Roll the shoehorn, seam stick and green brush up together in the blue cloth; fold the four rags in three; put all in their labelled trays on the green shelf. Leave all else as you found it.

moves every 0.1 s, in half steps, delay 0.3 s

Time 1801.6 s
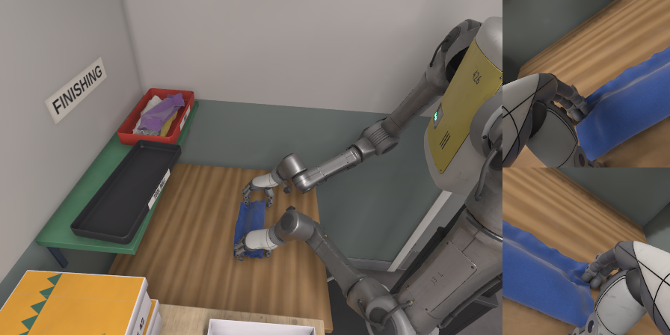C541 R518712442497600495402498520067t512509634i525593635m507593635r488593631e627642463 L514712387499600506600501494068t512491634i525407635m507408635r489407632e583644307

Rt502526494i499483498m500488499r500495500 Lt501496500i500505500m500505500r500504500
Rt500515496i500487498m500489499r500492500 L500498500500500503500i500505500m500505500
R503498500500500503500t499503500i500494499m500492499r500490500 Lt501496500i500505500m500505500r500505500
Rt498497502m500495500r500491500 L503500500t501496500i500505500m500505500r500505500
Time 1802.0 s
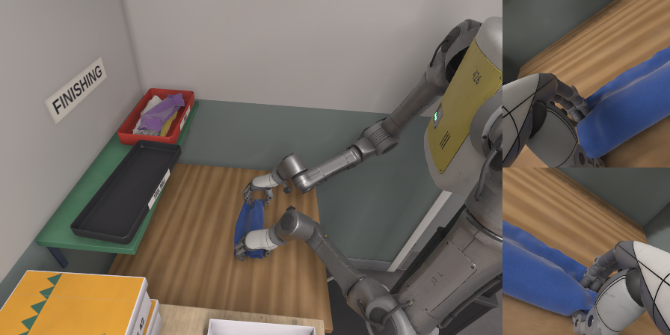C541 R518712442498600495402499520038t515529632i524580635m507586634r489587631e627642463 L514712387499600506600501494061t512487634i525410635m507410635r489410632e583644307

Rt497492503i500503501m500499501r500496500 Li500505500m500505500r500505500
Rt497488503i501505501m500501501r500501500 Lt501497500i500505500m500505500r500505500
Rt497486503i501507502m500503501r500503500 Lt500497500i500504500m500504500
Rt498492502i501503501m500500501r500501500 Lt501497500i500504500m500504500r500504500
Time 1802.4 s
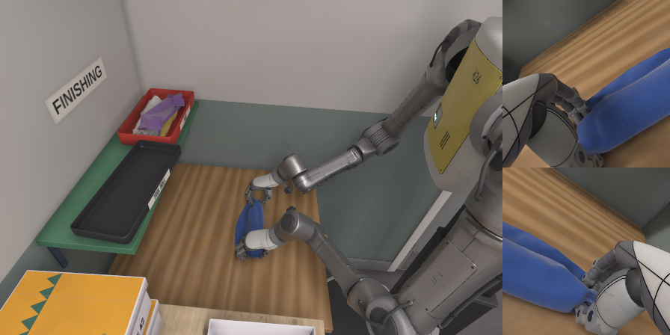C541 R518712442496600495402497520016t517540630i524569633m507575634r489575631e627643463 L514712387498600506600502494047t513481634i525418635m507417635r489418632e583644307

R501498498500500503500i500501501r500499500 L503498500500500503500t501497500i500503500m500504500
Rt500500501r500498500 Lt501496500i500504500m500504500r500504500
Rr500496500 Lm500503500
Rt500506499i500497499m500498499r500494500 Lt501497500i500504500m500504500r500504500
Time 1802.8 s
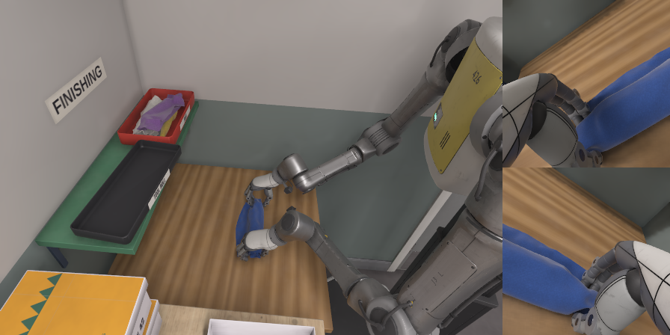C541 R518712442496600495402497520032t515527634i525575635m507576635r489577631e627642463 L514712387498600507600502494039t514478634i525423635m507423635r489423632e583644307

R503500500502500501500t501515496i499491498m500495498r500494500 L500498500500500503500t500497500
Rt501517496i499491498m500495499 Lt500497500i500504500m500504500r500504500
R501500498500500503500t501520493i499489497m500494498 Lt500497500i500504500
Rt501518493i499489497m499493498r500498500 Lt501496500i500504500m500504500r500504500
